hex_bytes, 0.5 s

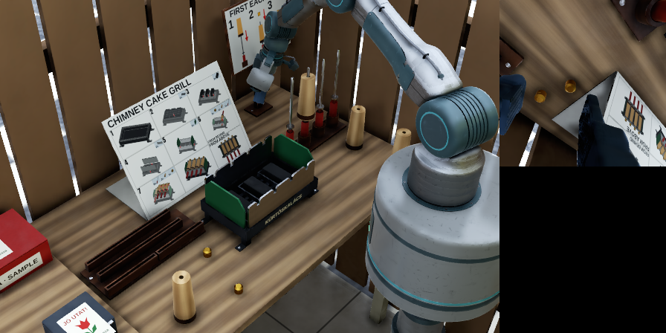R 27 1173 1698, -24 97 -4, -20 -9 -98, 56. Base. Camera 1325, 0 65 76, 100 0 0

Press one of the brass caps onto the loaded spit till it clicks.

7557C8B827E87444105F8800800800
